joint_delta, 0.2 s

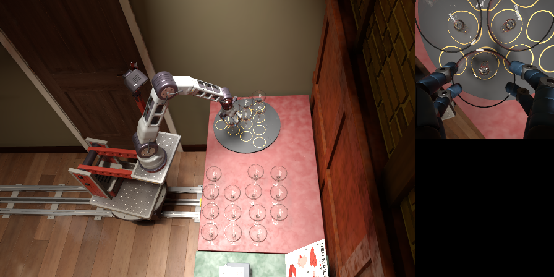R joints -38 24 111 7 38 51, 716 342 133, 4 13 -99, 95 -31 0, 74, tips 19 -46 147, 18 43 146, -18 41 146, -18 -46 146. Torso joints 312. Base. Camera 1168 -876 1852, -27 50 -82, 95 28 -13

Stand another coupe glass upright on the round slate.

R500510500502490498485t500508500i500485499m500484498r500519499 B500500500
